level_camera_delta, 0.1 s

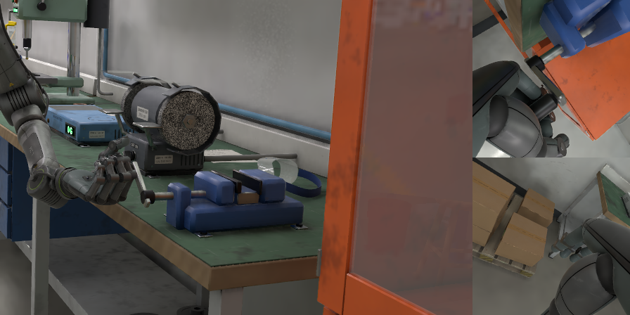R -1093 267 764, 0 100 0, 34 0 -94, 114, tips 18 -13 147, 25 124 148, 5 125 149, -15 125 145, -33 123 122. L -193 264 1504, 46 -80 -37, -59 -59 55, 0, tips 21 -32 147, 22 -36 108, 6 -39 106, -10 -36 101, -23 -39 94. Camera 1212, 1 17 99, 100 -6 0

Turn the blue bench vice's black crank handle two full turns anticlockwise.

R500500500 L497559505500500500501t500499500i501501497m500500500r500500501l502500500
